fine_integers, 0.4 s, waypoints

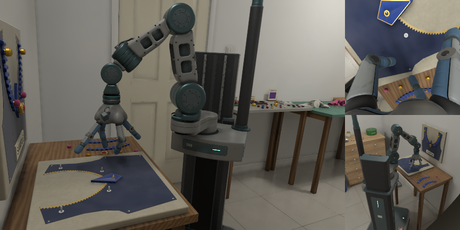R 369 -254 76, 0 0 -100, -40 -91 0, 53, tips 0 -36 157, 123 0 139, 0 36 157, -123 0 139. Base. Camera 1093 221 400, -92 -32 -22, -34 94 6
36855,-25400,7559,30734,-6492,26,5298,0,-3585,15714,12309,0,13903,0,3613,15720,-12279,0,13931,0,0,0

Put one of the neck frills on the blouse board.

23720,-34279,6737,29742,-10064,-71,5371,0,-3685,15714,12409,0,13803,0,3649,15717,-12347,0,13873,4,0,1
